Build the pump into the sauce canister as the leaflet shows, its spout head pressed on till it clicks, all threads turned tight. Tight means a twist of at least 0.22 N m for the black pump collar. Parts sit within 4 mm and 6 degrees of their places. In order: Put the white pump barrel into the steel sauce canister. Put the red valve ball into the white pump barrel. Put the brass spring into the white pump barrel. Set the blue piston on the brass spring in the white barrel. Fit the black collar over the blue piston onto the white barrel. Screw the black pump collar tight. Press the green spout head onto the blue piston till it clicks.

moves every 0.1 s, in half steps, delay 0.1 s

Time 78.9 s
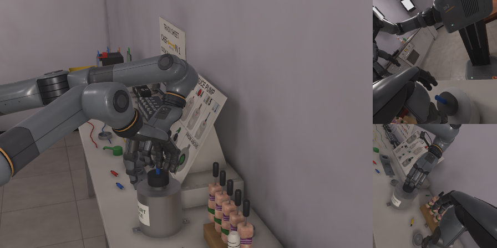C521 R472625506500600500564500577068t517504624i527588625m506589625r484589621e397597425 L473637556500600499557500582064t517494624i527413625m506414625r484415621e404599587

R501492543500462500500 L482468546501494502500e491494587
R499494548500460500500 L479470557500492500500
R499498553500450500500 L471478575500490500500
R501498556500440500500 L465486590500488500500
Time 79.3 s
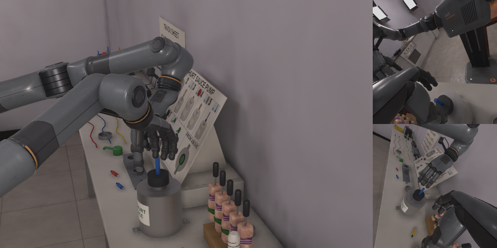C521 R472623514500600500542500591068t517504624i527588625m506589625r484589621e404598430 L470631565500600500553500585062t517493624i527414625m506414625r484414621e403598602

R502500563500436500500 L462496601498486501500
R502500565500434500500e559512575 L462502605498486501500e447506595
R499504564500436500500e553508583 L463506603498484501500e448502584
R499506560500436500500e549508589 L462508596500484500500e445506574
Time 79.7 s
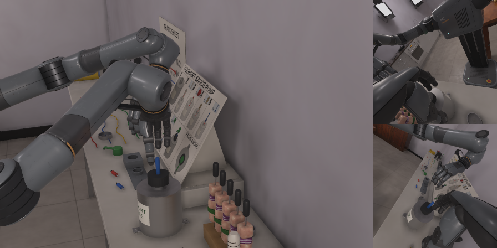C521 R473623527500600500495500600068t517504624i527588625m506589625r484589621e417602444 L462629586500600500544500590062t517493624i527414625m506414625r484414621e393600626

R501508559500436500500 L460512597501484502500e445510567
R501510564502436499500 L463516598501484502500e445508558
R501516568501436497500 L464520600500484500500e442510552
R502522565499438498500 L463522598498484501500e443508545
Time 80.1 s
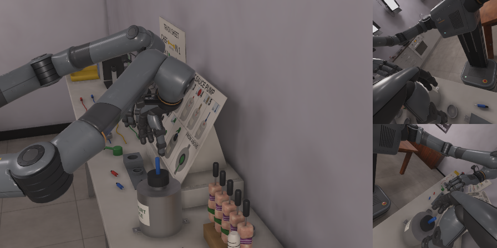C521 R473625541499600500449499586068t517504624i527588625m506589625r484589621e427603465 L454632608500600500533500595062t517493624i527414625m506414625r484414621e381602642

R502530561499442498500 L461524599498484501500e444506540
R500534550500450500500 L462526596501484502500e448506533
R499534528500466500500 L464530593501484502500e451510527
R500528509499482498500 L464534593500482500500e454508525
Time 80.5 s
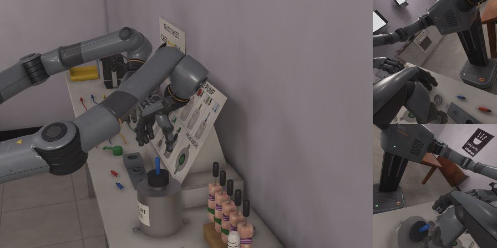C521 R473632555499600500415499553068t517504624i527588625m506589625r484589621e428603495 L445638632500600500519500598062t517493624i527414625m506414625r484414621e366604653

R502516499499494498500 L465536590500482500500e459504520
L466538587503484501500
L466546587503486501500
L467552589500484500500
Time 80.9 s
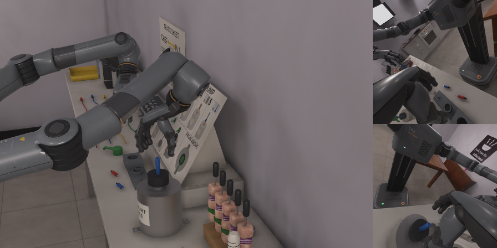C521 R473635555500600500413500549068t517504624i527588625m506589625r484589621e428604496 L437647652500600500506500600062t517493624i527414625m506414625r484414621e358606656

L468556584500484500500
L470564578500486500500
L473572572500486500500
L476578561500488500500
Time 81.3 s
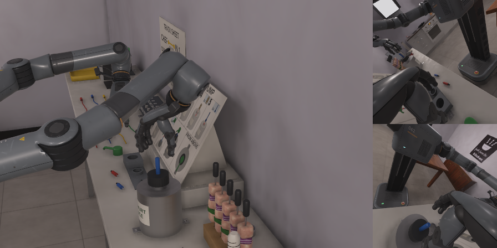C521 R473635555500600500413500549068t517504624i527588625m506589625r484589621e428604496 L431660671500600499495501600062t517493624i527414625m506414625r484414621e355611658

L483580544503490501500
L490576528503490501500
L494558515
L497536506500496500500
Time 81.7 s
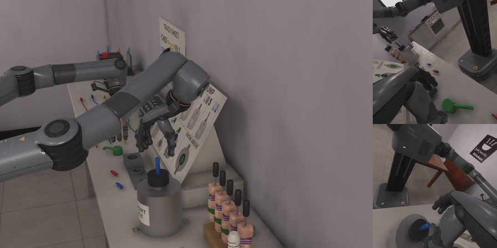C521 R473635556500600500413500549068t517504624i527588625m506589625r484589621e428604496 L427677680499600500486500599062t517493624i527414625m506414625r484414621e356617658

L500516500
hold
L499498498
hold
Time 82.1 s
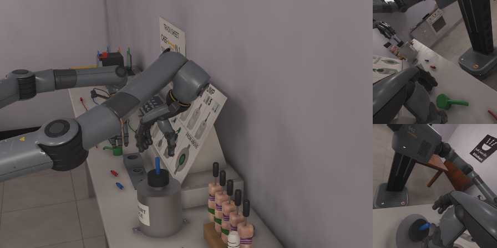C521 R473635555500600500413500549068t517504624i527588625m506589625r484589621e428604496 L427681680500600500485500599062t517493624i527414625m506414625r484414621e356618658

R500504500t500503500i500498500m500497500r500497500
R500518500t500505500i500499500m500499500
R500534500t500501500i500501500r500500499
R502550499t500502500i500500499m500499500r500499500
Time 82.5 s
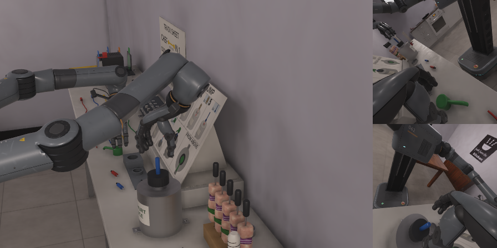C521 R473637556500600500413500549065t517506624i527587625m506588625r484587621e428605495 L427680680500600500485500599062t517493624i527414625m506414625r484414621e355618658

R501560497t500509500i500495500m500497500
R499560498t500501500i500498500m500498500r500499500
R499552498t500498500
R500536500
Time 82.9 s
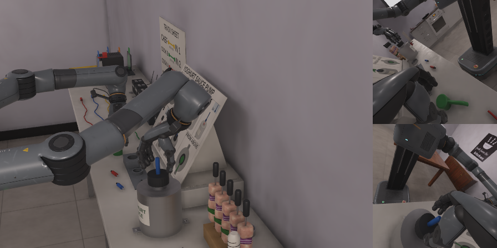C521 R473650555500600500413500549058t517511624i527585625m506586625r484586621e430613492 L427680680500600500485500599062t517493624i527414625m506414625r484414621e355618658

R500522500
hold
hold
hold
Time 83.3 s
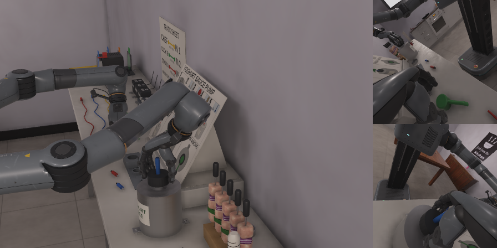C521 R473654555500600500413500549062t517508624i527586625m506586625r484586621e430615492 L427680680500600500485500599062t517493624i527414625m506414625r484414621e355618658

hold
Rt500501500i500499500m500499500r500499500
Rt500505500i500495500m500495500r500495500
hold
Rt500505500i500495500m500495500r500495500
R500500500t500504500i500499500m500495500r500495500
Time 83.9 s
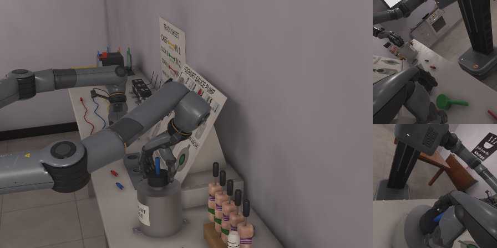C521 R473654555500600500413500549055t517511624i527582625m506582625r484582621e430614492 L427680680500600500485500599062t517493624i527414625m506414625r484414621e355618658

R500500500500506500500t500504500i500497500m500498500r500495500
R502500499500542500500t501517498i499490499m500496499e505504443
R501500497500580500500t502529495i499484498m500492498
R498500496502598499500t503533493i499482497m500491498e497506374
